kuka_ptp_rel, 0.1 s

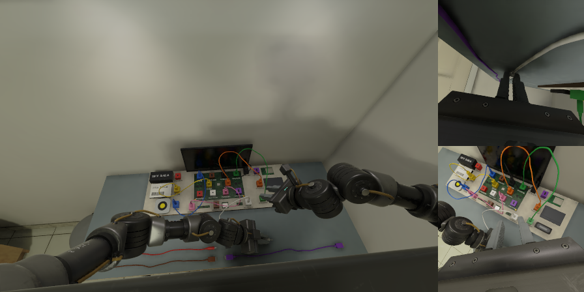R joints 31 55 -63 139 -50 -52 93, 370 -199 224, 45 37 -81, 64 -77 0, 30. L joints 31 0 -100 70 -13 -10 -149, 259 -207 18, -6 -79 -61, 100 -8 0, 9. Torso joints 918. Base. Head -5 52. Camera 125 -7 827, 61 -5 -79, -9 -100 0

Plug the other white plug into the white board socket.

L: PTP_REL {A1 0.60, A2 0.68, A3 0.34, A4 2.63, A5 -0.64, A6 -1.71, A7 0.82}
L: GRIP(0.0)
